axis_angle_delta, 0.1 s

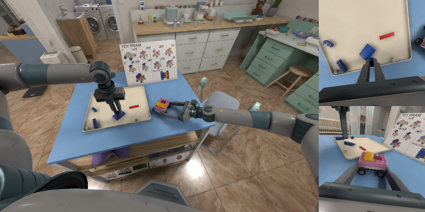R 594 68 821, 25 91 -34, 96 -27 0, 95. L 469 325 871, 0 0 -100, 33 -94 0, 15. Base. Head 12 49. Camera 131 17 1379, 64 13 -75, 20 -98 0

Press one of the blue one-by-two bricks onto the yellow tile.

right position: 0.0 0.0 -0.1; rotation: -0.89 -0.25 -0.39 0.1; gripper: 8.5
left position: 3.8 -6.8 1.2; rotation: -0.02 -0.03 -1.00 9.5; gripper: 0.0
base: 0.0 0.0 0.0
